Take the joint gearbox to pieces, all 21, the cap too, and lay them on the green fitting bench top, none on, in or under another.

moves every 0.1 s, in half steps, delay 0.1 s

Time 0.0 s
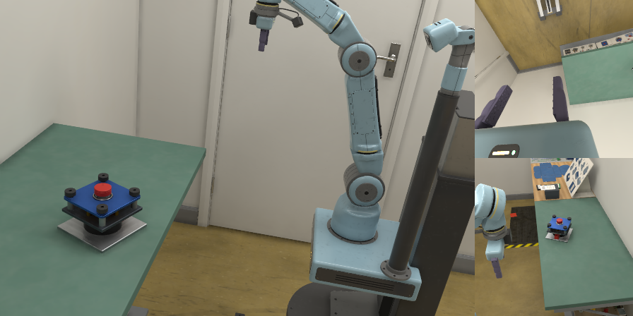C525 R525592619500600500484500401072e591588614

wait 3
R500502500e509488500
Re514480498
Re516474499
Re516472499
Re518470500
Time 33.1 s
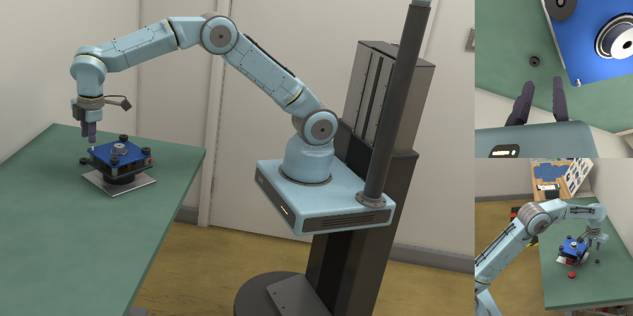C525 R421648561500600500558500418032e494575590

R563470417500532500500
R565486412501530498500
R563500415501528498500
R551516431500518500500
R535522450500508500500
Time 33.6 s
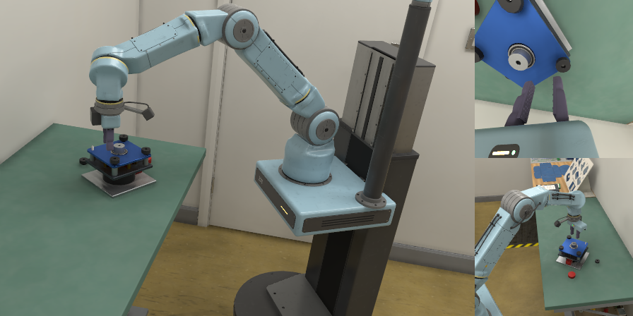C525 R437645540500600500535500406032e504569578

R519516474
hold
hold
hold
R500510500
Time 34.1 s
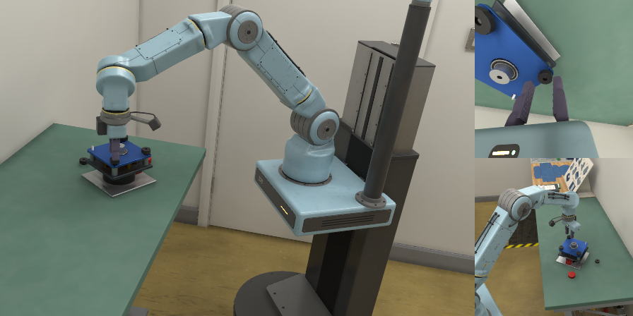C525 R440647536500600500534500406032e505569577

R501520503
R499522502
R499518502
R498510504
R500504504500500500468
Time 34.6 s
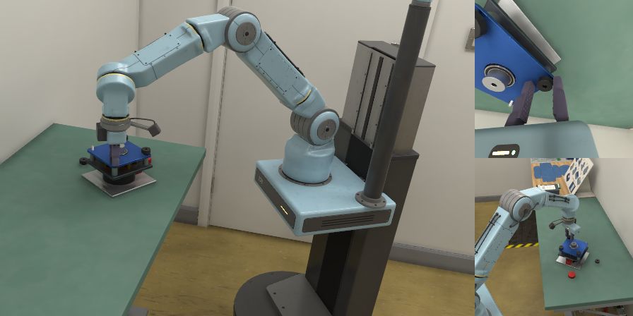C525 R440651537500600500534500406032e504570576

R498500504
hold
hold
hold
hold
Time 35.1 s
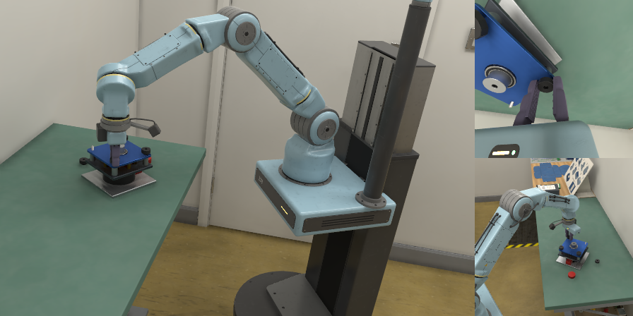C525 R440651537500600500534500406023e504570577

R499500502500496500500
R501500503500468500500
R505500504500436500500e490496526
R506500505500418500500
R505500507500422500510
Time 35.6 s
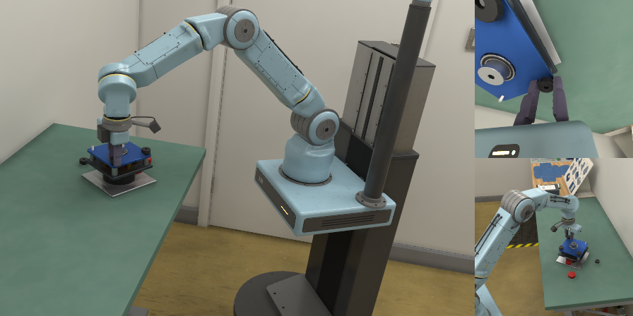C525 R441651538500600500568500427023e502569581

R502500505500452500509
R501500503500482500500
hold
R502500505500500500500
R513500520
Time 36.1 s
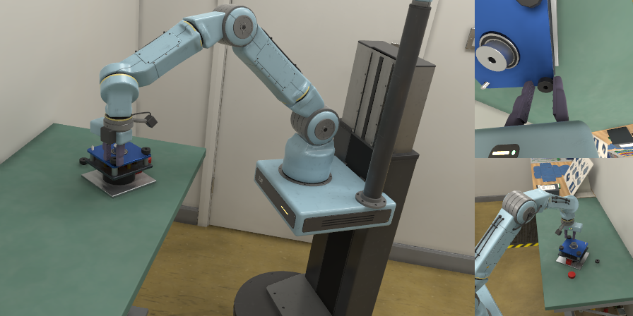C525 R441651538500600500582500443032e502569583

R524500534
R521500530
R512500512500500500468
hold
R500500496
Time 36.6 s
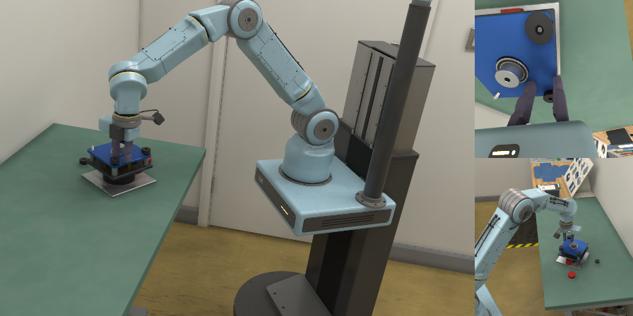C525 R445652544500600500582500443018e505565586

hold
hold
hold
R486500502
R471502504
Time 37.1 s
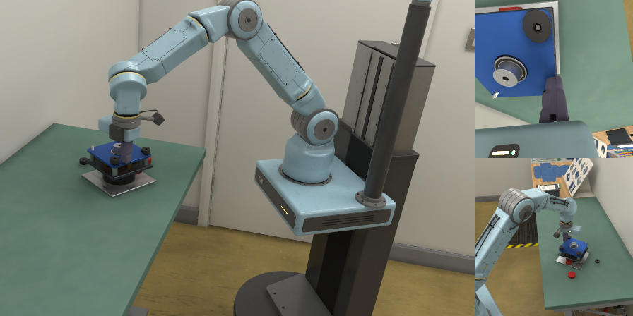C525 R444651543500600500582500443000e504566586

R464502509
R464500509
R465500494
R468500480
R477500464
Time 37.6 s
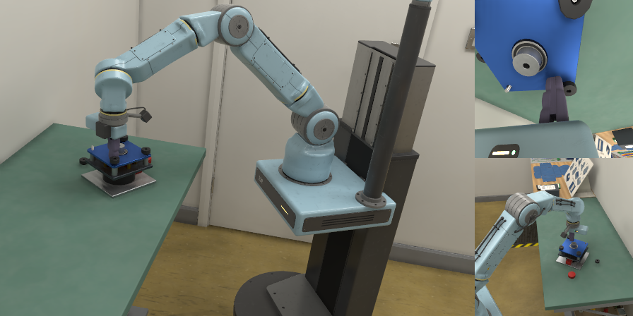C525 R435651544500600500582500443000e499571585

R490500462
R508500461
R524500465
R537500474
R538500485
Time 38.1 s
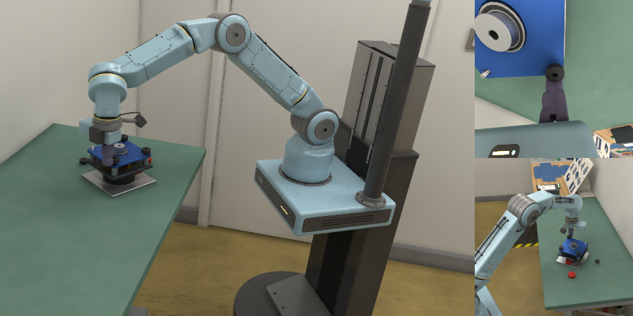C525 R437651535500600500582500443000e499573580

R535500501
R532500518
R525500532
R513498537
R494498535
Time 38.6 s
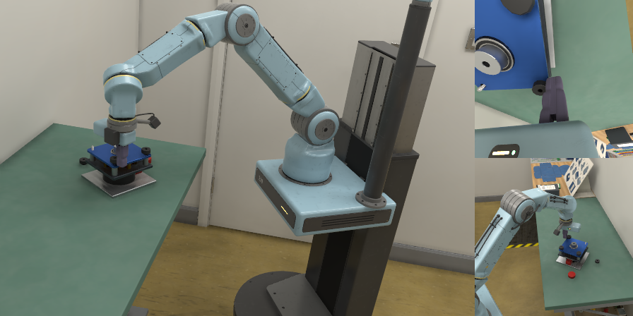C525 R444651539500600500582500443000e504567583

R477498533
R463498526
R464502514
R464500496
R468500480
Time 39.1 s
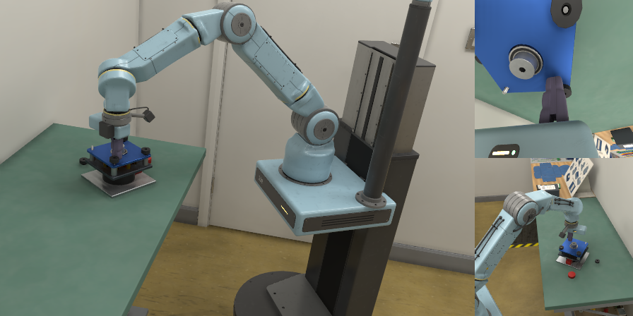C525 R437651545501600500582500443000e500569586

R477500464
R491500460
R508500461
R525500461
R539500470
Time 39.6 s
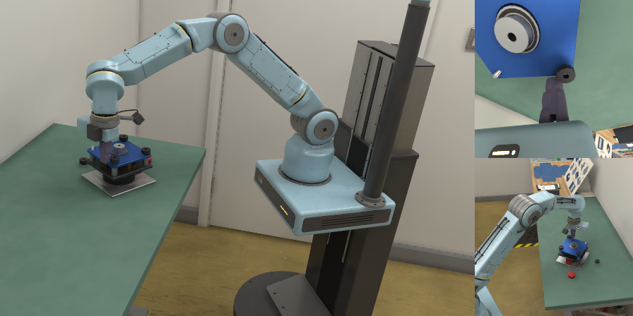C525 R435651537500600500582500443000e498573581

R536500484
R535500501
R534500517
R526500533
R512500539
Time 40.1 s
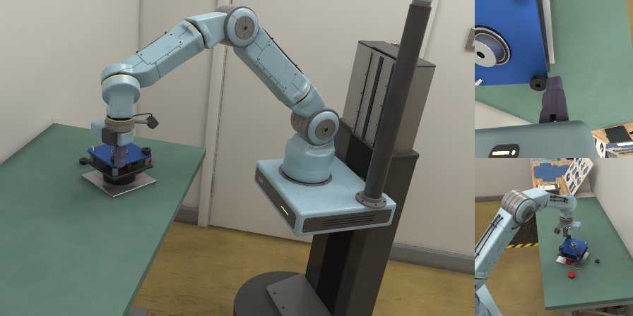C525 R444651537500600500582500443000e503568582

R491500536
R475500537
R462500528
R464500514
R466500497
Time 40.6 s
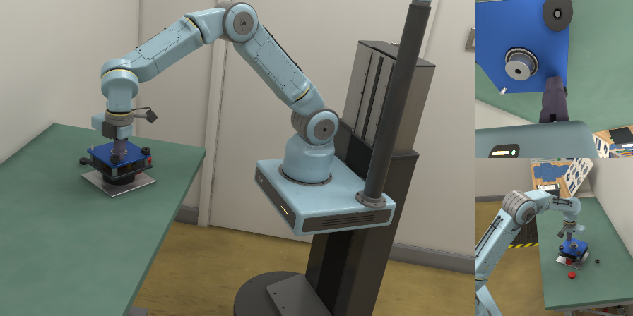C525 R439651545500600500582500443000e501568586

R469500481
R476500466
R490500462
R507500463
R522500464498500499531
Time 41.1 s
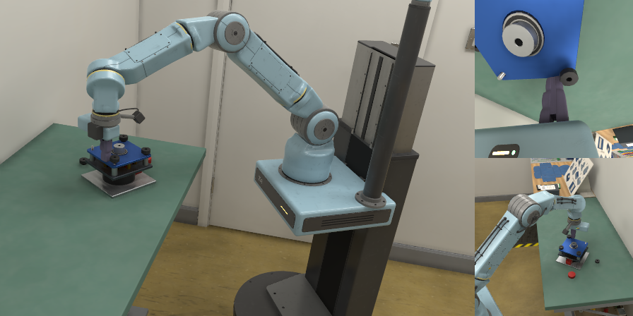C525 R433651539500600500582501443000e498573582

R531500468
R524500478
R511500486
hold
hold
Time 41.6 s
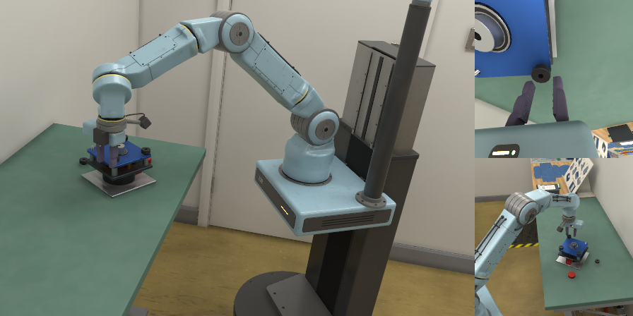C525 R438651533500600500582500443031e500572579

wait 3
R506500505
R513500511
R514498516
R514500518
R508500515
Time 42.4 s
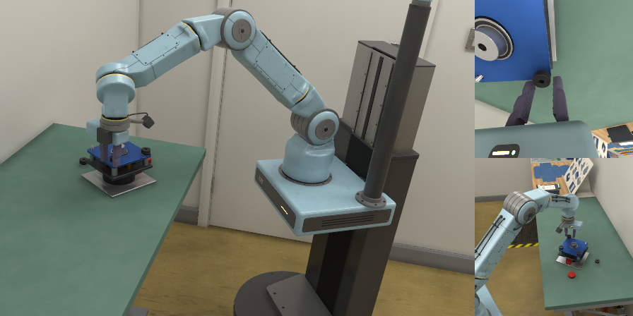C525 R440651536500600499582500443031e502569581

R502500510
hold
hold
R500500500500500500488
hold
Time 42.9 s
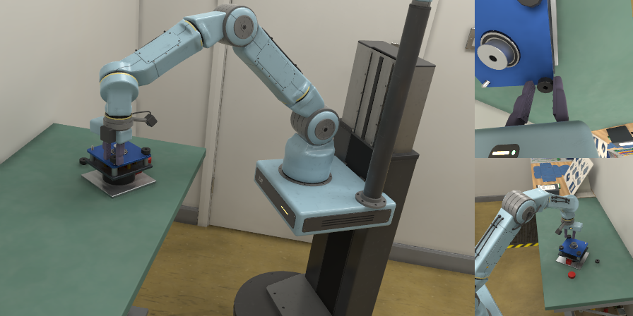C525 R441651538500600499582500443031e502569582

hold
hold
hold
R500500500500500500495
R500498500
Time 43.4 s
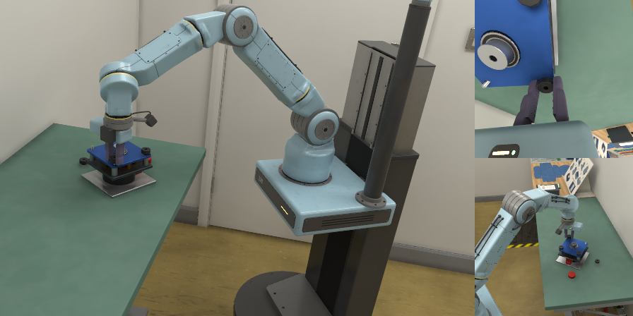C525 R441651538500600499582500443023e502569582

R500496500
R500492500
hold
hold
hold
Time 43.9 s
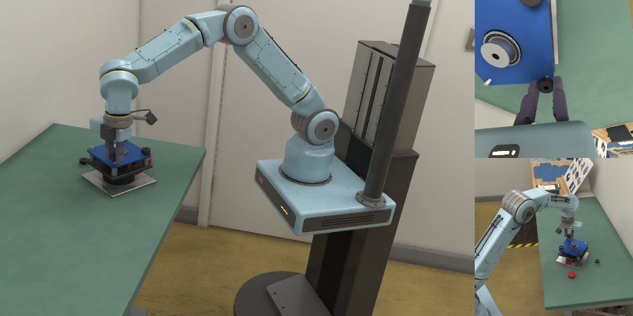C525 R441650538500600499582500443023e502568582

R491478509
R478460518
R456462536
R433480552
R422500560
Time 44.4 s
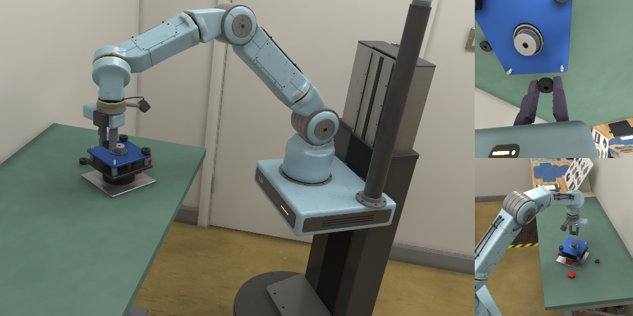C525 R432643545500600500582500443023e499570586

R422514560
R426530557
R432542554
R440558546
R449572542
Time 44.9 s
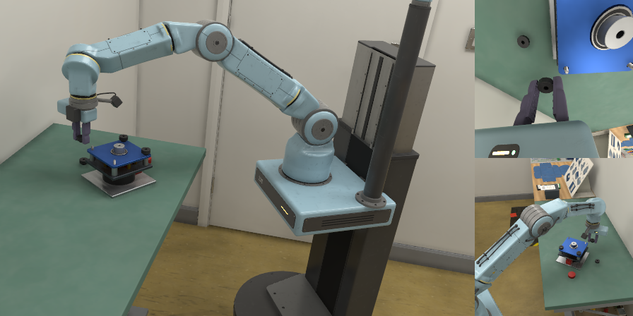C525 R412652560500600499582499443023e486585590

R464584529
R476584517
R488568507
R496548503
R502528501
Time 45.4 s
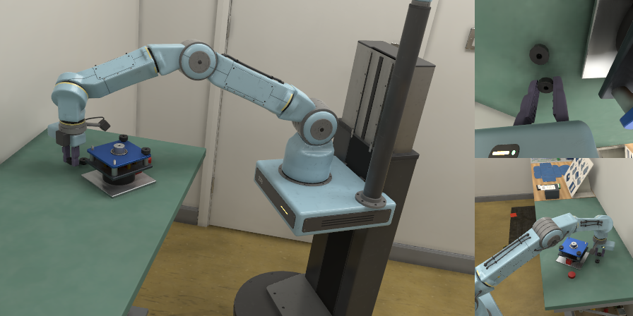C525 R406671564500600499582500443023e480596592

R500516500
hold
R500504500500500500510
R500504500501500498509
hold
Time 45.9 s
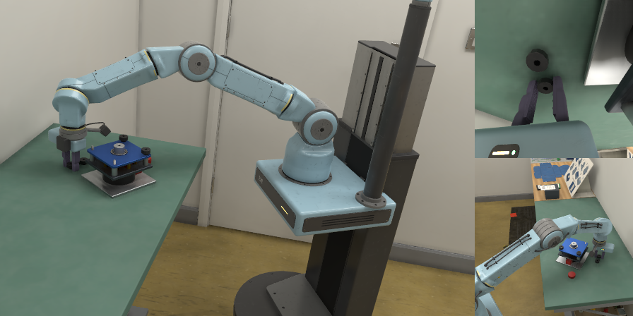C525 R406673564500600500582500443032e479597592

R500500500500500500500
hold
hold
R503500499
R504494497
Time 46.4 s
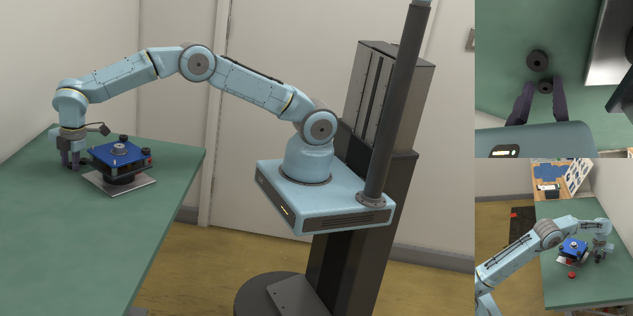C525 R407673564500600500582500443032e479597592

R506466496
R509436500500502500500
R529416505500508500500
R550412507500514500468
R573422509500518500500
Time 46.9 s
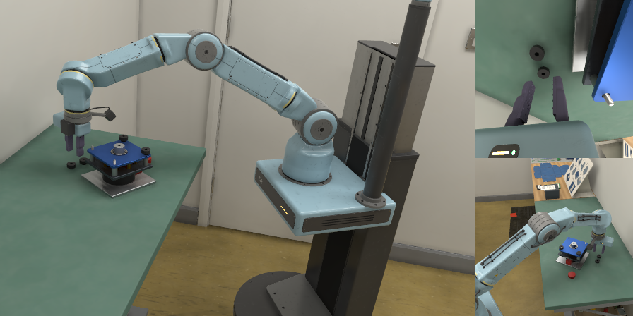C525 R413656565500600500579500438031e486584593

R589436510500520500500
R599454512501520498500
R602468514501518498500e576420521
R586490511500512500500
R563506508500506500500
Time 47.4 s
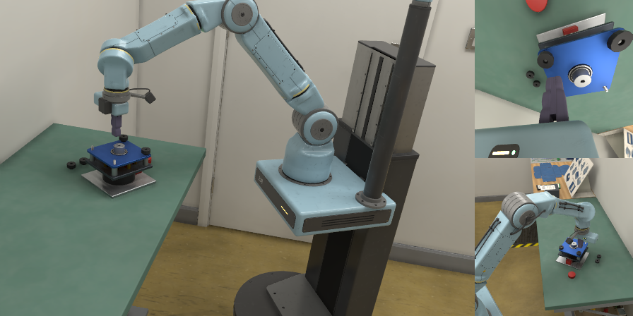C525 R438645568499600500568500426000e506561598

R534510503
hold
hold
hold
R497516501
